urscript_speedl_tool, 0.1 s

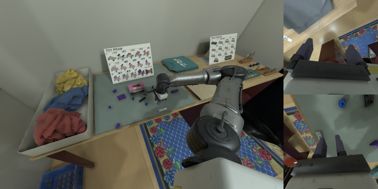R 119 519 423, 0 100 1, -34 -1 94, 28. L -354 286 -420, 0 100 0, 36 0 93, 94. Head -69 47. Camera 593, 0 73 68, 100 0 0

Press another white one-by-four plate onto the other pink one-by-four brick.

speedl(in_tool([-0.057, -0.114, 0.094, 0.00, 0.00, 0.00]), a=5) # right
rq_move(180) # right
speedl(in_tool([0.000, 0.000, 0.000, 0.00, 0.00, 0.00]), a=5) # left
rq_move(0) # left
set_head([0.00, 0.00])
